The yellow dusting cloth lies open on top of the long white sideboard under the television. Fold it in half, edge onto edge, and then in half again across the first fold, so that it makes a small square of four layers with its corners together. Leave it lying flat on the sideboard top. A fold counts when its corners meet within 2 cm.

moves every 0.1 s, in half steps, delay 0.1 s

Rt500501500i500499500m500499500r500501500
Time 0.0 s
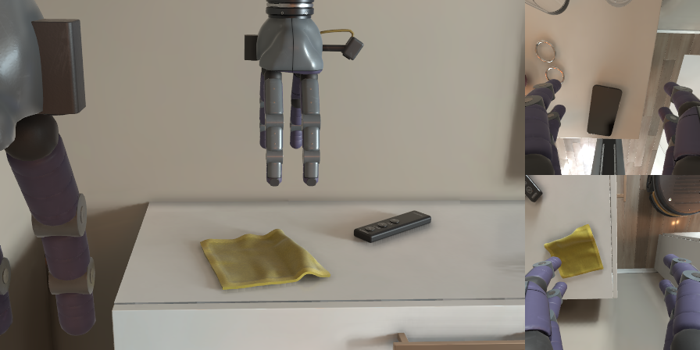C517 R508558460500600500505500400151t522413676i522587676m478587676r478413676e604453435 L471545308500600500495500600151t522588676i522412676m478412676r478588676e530495221

R501506503500498500500t500509500i500491500m500491500r500509500
R498518508500496500500t500512500i500488500m500488500r500512500
R497536516502494501500t500511500i500489500m500489500r500511500
R495552524502492501500t500507499i500490499m500490499r500510499
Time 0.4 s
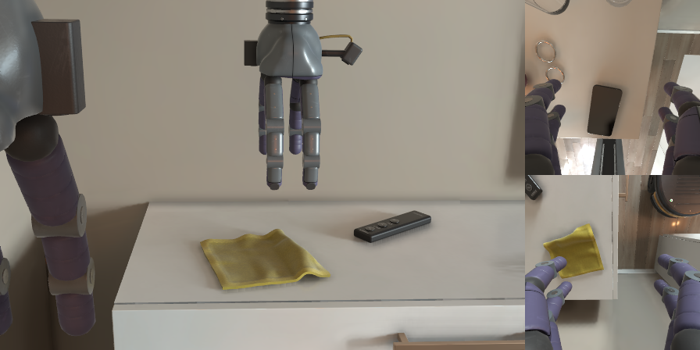C517 R508561461500600500507500400135t522423676i522577676m478577676r478423676e603454436 L471545308500600500495500600151t522588676i522412676m478412676r478588676e530495221

R494566531502488501500t500505500i500489500m500489500r500511500
R494580537504486500500t500505500i500489500m500489500r500511500
R491584538506486501500t500507500i500488500m500488500r500512500
R491584538504484502500t500508500i500489500m500489500r500511500
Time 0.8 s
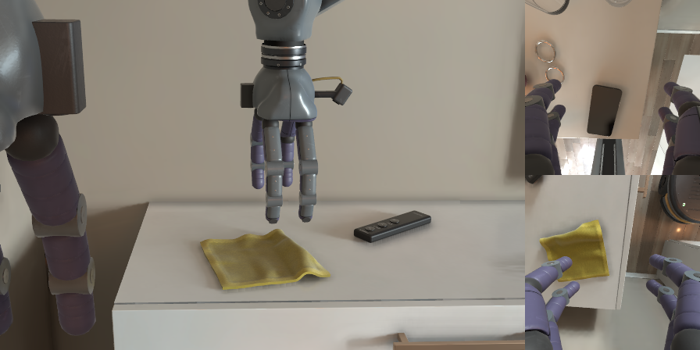C517 R506577469500600502516502401114t522431676i522564676m478564676r478436676e599461442 L471545308500600500495500600151t522588676i522412676m478412676r478588676e530495221

R494576535504484502500t500508500i500489500m500489500r500511500
R496568531504488502500t500508500i500488500m500488500r500512500
R495550524504492502500t500509500i500488500m500488500r500512500
R498534514504494502500t500509500i500488500m500488500r500512500
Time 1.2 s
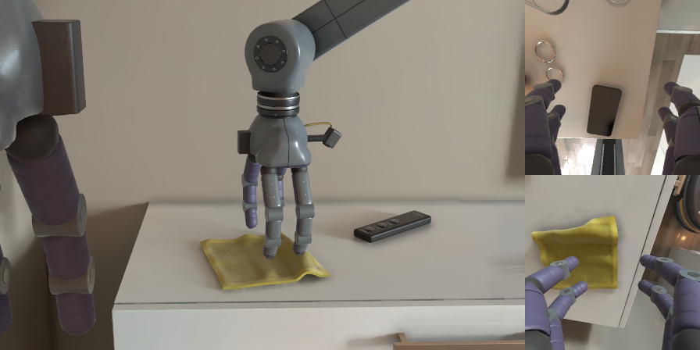C517 R505593476499600504527504404089t522441676i522549676m478549676r478451676e594472448 L471545308500600500495500600151t522588676i522412676m478412676r478588676e530495221

R498518508t500509500i500488500m500488500r500512500
R499506502t500510500i500488500m500488500r500512500
Rt500512500i500488500m500488500r500512500
Rt500512500i500488500m500488500r500513500
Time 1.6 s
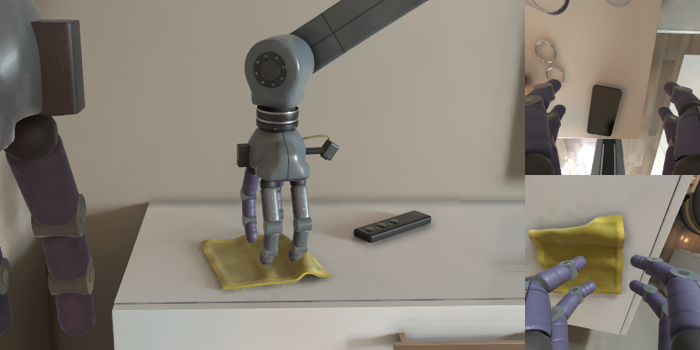C517 R505597478499600505529505404062t522454676i522535676m478535676r478465676e592475449 L471545308500600500495500600151t522588676i522412676m478412676r478588676e530495221

Rt500512500i500489500m500489500r500511500
Rt500512500i500494500m500494500r500506500
Rt500512500i500496500m500496500r500503500
Rt500502499i500496499m500496499r500504499
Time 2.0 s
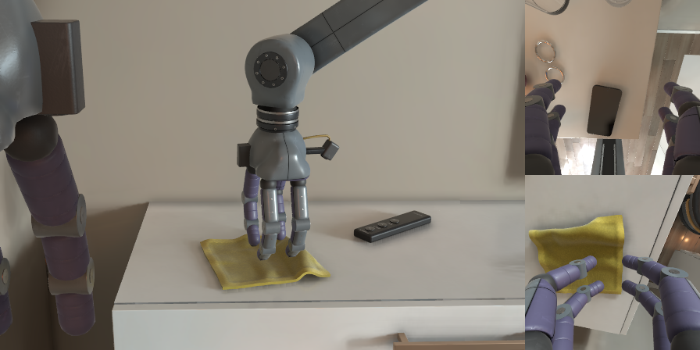C517 R505597478498600505529505404035t522469676i522524676m478524676r478476676e592475449 L470545308500600500495500600151t522588676i522412676m478412676r478588676e530495221

Rt500507497i500486495m500486495r500514495
R500502500t500504500i500500499m500500499r500500499
R503512499t500507499i500494498m500494498r500506498
R506526496t500511497i500488496m500488496r500512496
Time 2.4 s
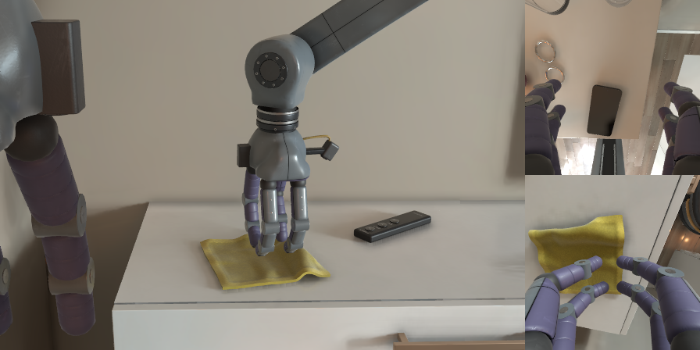C517 R505598478498600505529505404021t522477675i522517674m478517674r478483674e592475449 L471545308500600500495500600151t522588676i522412676m478412676r478588676e530495221

R509536495t500500501i500505502m500505502r500495502
R510538498
R506532496
R503526499
